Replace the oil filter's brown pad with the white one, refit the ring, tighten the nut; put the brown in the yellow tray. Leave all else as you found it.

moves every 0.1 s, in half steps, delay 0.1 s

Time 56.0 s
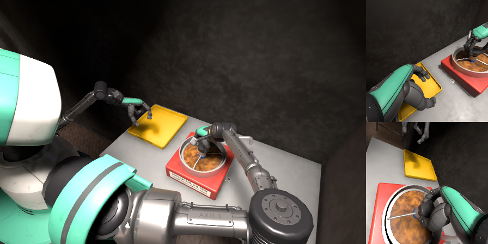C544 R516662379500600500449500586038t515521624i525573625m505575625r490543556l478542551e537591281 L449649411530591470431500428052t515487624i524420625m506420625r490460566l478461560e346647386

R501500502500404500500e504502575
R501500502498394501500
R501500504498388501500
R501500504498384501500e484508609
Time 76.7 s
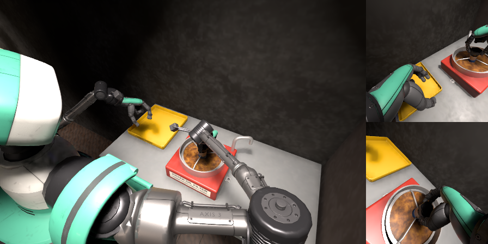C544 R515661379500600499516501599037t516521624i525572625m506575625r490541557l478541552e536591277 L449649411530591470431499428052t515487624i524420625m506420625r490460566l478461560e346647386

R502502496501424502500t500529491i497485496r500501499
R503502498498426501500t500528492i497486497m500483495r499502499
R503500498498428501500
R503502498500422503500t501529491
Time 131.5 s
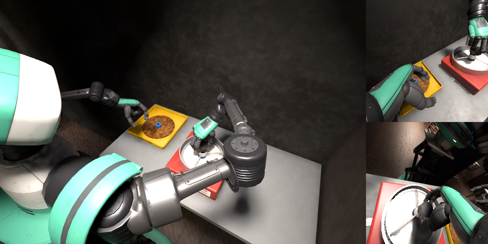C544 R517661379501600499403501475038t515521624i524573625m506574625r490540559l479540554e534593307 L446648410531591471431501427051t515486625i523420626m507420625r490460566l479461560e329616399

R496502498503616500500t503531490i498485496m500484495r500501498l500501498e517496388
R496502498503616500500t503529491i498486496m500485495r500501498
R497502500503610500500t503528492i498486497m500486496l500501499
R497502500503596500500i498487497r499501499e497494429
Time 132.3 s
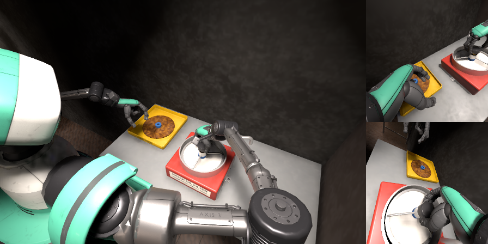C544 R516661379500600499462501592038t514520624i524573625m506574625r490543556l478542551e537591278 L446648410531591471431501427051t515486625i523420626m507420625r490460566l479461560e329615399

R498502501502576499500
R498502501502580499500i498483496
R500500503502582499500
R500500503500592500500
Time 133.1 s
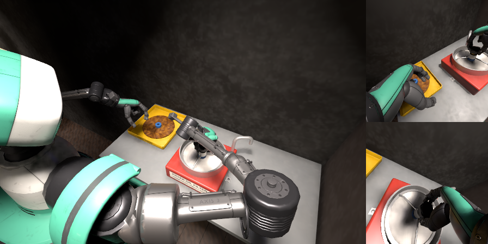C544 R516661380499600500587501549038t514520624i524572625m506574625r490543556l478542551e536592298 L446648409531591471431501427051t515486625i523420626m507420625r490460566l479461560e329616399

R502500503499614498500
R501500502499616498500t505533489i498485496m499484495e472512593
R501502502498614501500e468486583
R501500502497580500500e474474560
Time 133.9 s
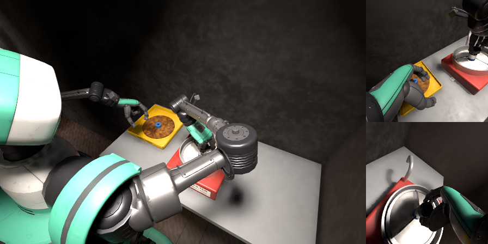C544 R516661380500600500582500443038t514521624i524573625m506574625r490543556l478542551e529591321 L446648410531591471431501427051t515486625i523420626m507420625r490460566l479461560e329616399

Rt502514497i499493499m500493498
Rt499500500i500501500m500501500e498490501
Rt500499500i500501500
R500500500500498500500t500499500i500502500m500502500
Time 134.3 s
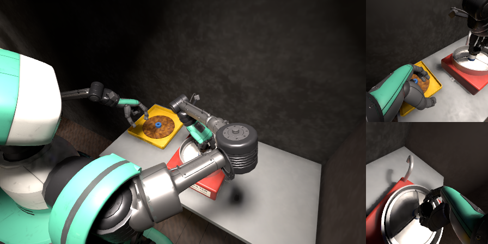C544 R517661380500600500583500444040t514520624i524573625m506575625r490543556l478542551e528590321 L446648410531591471431501427051t515486625i523420626m507420625r490460566l479461560e329615399

R500500500500486500500t500499500i500502500m500502500e500486497
R498500501500466500500t500497500i500504500m500503500
R498498501500436500500t501491500i500507500m500507500r500498504l501498503
R499498498500408500500t501493500i500505500m500505500r500499504l500499503e520478445
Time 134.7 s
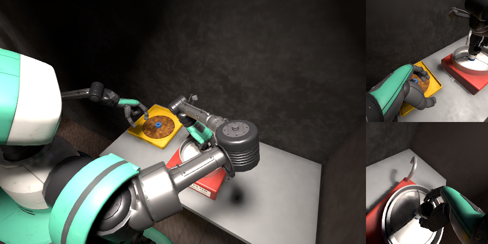C544 R516662380500600500592500460046t514517624i524577625m506579625r490543556l478542551e530587318 L446648410531591471431501427051t515486625i523420626m507420625r490460566l479461560e329616399

R498500497500392500500t501496500m501502500r500498507l501498505
R498498497500388500500r500500504l500499503
R498500497499388498500t500501500r500500504
R499500498500386500500m500499500r500500502l500500502
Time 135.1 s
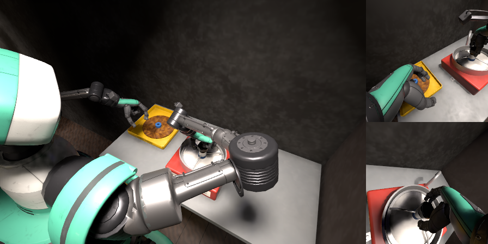C544 R516662380500600499592500538056t515511624i524581625m507582625r490541562l478540556e536585299 L446648409531591471431501427051t515486625i523420626m507420625r490460566l479461560e329615399

R499500498500388500500r500500502
R499498496500394500500r500500502
R499498496501404502500l500500502e495508430 Le500502500
R502500499501418502500r500499501
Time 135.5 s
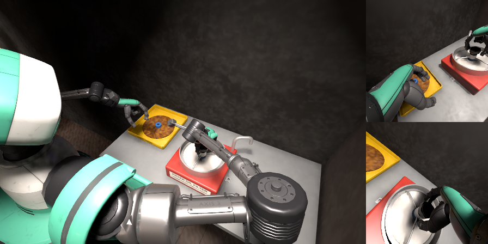C544 R515662379501600498535501594055t515512624i524581625m506581625r490541565l478540558e537588279 L446648410531591471431501427051t515486625i523420626m507420625r490460566l479461560e329615399

R502500499501426502500r500499501
R502500499501430502500l501499501
R504498499500432503500
R504498499500432503500
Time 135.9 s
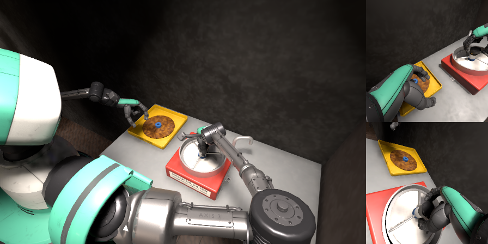C544 R515662379501600499487501599055t515512624i524581625m506581625r490540566l478539559e536588276 L446648410531591471431501427051t515486625i523420626m507420625r490460566l479461560e329616399

R502498499500430503500
R500500500501420502500
R500500500501410502500
R503498500500400500500
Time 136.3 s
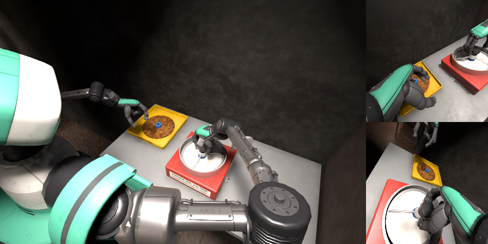C544 R516662379501600500431501572055t515512624i524581625m506581625r490540566l479539560e537590285 L446648410531591471431501427051t515486625i523420626m507420625r490460566l479461560e329616399

R503498500500392500500
R503500500498388501500e490504605
R503500500497386500500
R501500502499386498500e475500603
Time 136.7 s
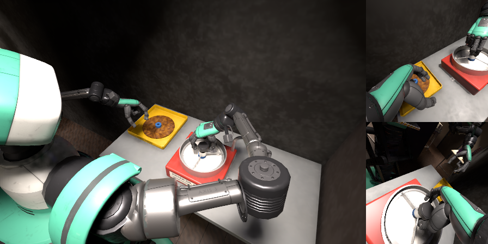C544 R516662379500600501401500511055t515512624i524581625m506581625r490540566l479539560e536592300 L446648410531591471431501427051t515486625i523420626m507420625r490460566l479461560e329616399

R501500502499386498500
R504498502498386497500e466496587
R504500502497386495500
R502500503498386497500e470488555
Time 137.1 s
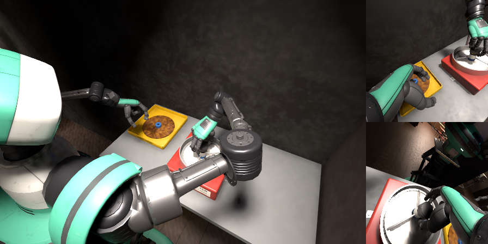C544 R517662379499600501427500432055t515512624i524581625m506581625r490540566l479539560e529592319 L446648410531591471431501427051t515486625i523420626m507420625r490460566l479461560e329616399

R501500502498386497500t500501500i499499500m500499500
R501498502498410497500t500506500i499494500m500494500e485480520
R503498500499448496500t500512500i500488500m500488500
R503498500499478496500t500512500i500488500m500488500
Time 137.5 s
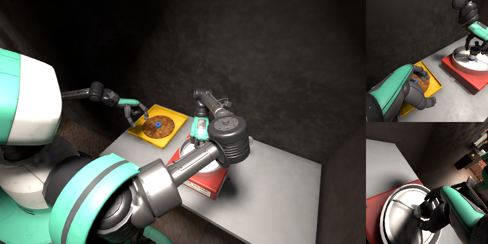C544 R517662379499600500497500400052t515513624i524580625m506580626r490540566l479539560e524589327 L446648410531591471431501427051t515486625i523420626m507420625r490460566l479461560e329616399

Rt501504499i500499499m500498499l500500499
R501500502500504500500t502521495i499493498m500492496r500500497l500501498
R501500502500510500500t504537487i498485495m499484493l501500497
R502500499500540500500t504542484i498480495m499480492r500500497l501500497
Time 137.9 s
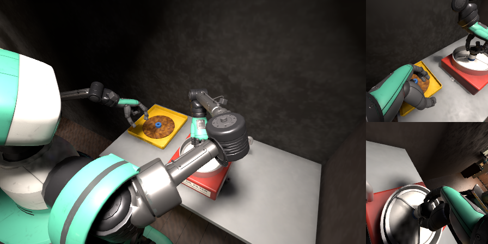C544 R517662379500600500505500400041t515519624i524574625m506575625r490540566l479539559e524588328 L446648409531591471431501427051t515486625i523420626m507420625r490460566l479461560e329616399

R500500497502582499500t505542484i497477494m499477492r500500497l501501497
R499498496502610499500r500500497l501500497e519516472
R499500496501618502500t505542483r500500497l500500498
R498500497501618502500t505542483i498479494r500500497l500500498e531504437
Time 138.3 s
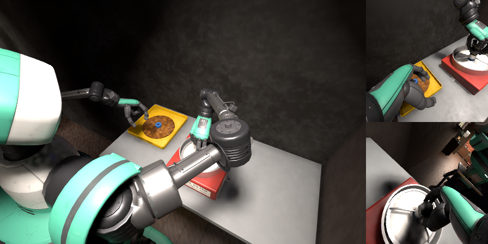C544 R517662379501600500453500411038t515520624i523573625m506574625r490540561l479540555e526591325 L446648410531591471431501427051t515486625i523420626m507420625r490460566l479461560e329616399

R498500497501616502500t505540485i498480495m500480493l500500498
R498500497500616500500t504538486i498481495m500481493r500501497l500501498e531496405
R498500497502618499500t504536488i498482496m500482494
R496500498503618500500t504535488i498484496l500501499
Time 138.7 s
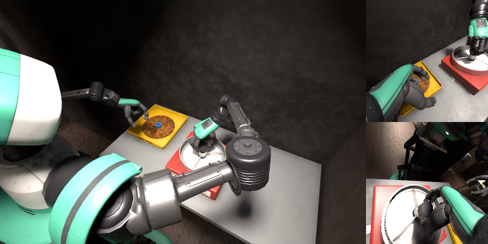C544 R517662379501600499400501491038t514520624i524573625m506574625r490540558l479540552e535591303 L446648410531591471431501427051t515486625i523420626m507420625r490460566l479461560e329616399

R496500498503618500500t504533489m500483494r500501499l500501499e511494387
R497500500503610500500t504532490i498485496m499484495
R497500500503598500500t505531491r500501499l500501499
R497502500502588499500i498486497r499501499
